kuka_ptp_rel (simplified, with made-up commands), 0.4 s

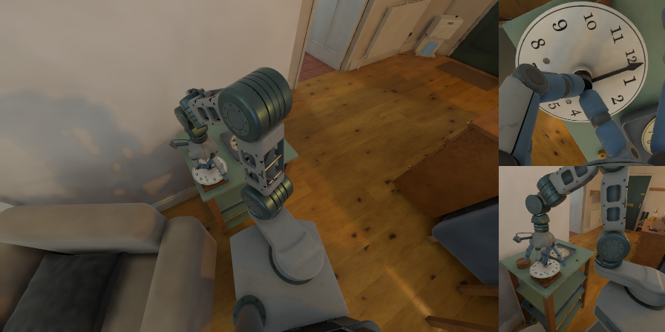R joints -23 -14 4 126 0 51 86, 450 247 110, 0 0 -100, 66 -75 0, 1, tips 0 -10 155, 98 0 155, 0 10 155, -98 0 156. Torso joints 503. Base. Camera 10 151 713, 55 -10 -83, -17 -98 0

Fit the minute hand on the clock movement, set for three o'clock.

PTP_REL {A1 0.10, A2 0.02, A3 0.83, A4 0.89, A5 -0.03, A6 -1.73, A7 -0.08}
GRIP(0.5)
